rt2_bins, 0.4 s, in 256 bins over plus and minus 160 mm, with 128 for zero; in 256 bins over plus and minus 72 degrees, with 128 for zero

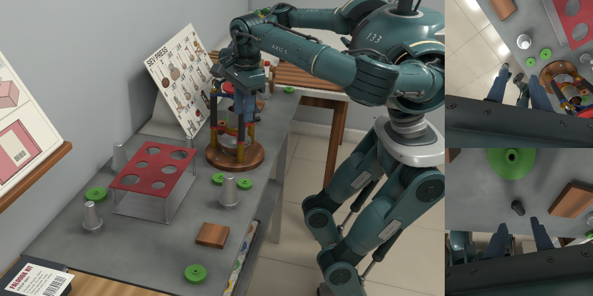R 391 -233 63, -42 -6 -90, 13 -99 0, 40. L 480 233 283, 1 0 -100, 40 -92 0, 36. Base. Camera 598 1271 828, -5 -85 -53, -100 6 1

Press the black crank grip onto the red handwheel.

0 130 127 127 127 136 150 163 128 128 128 128 128 128 172 128 128 128
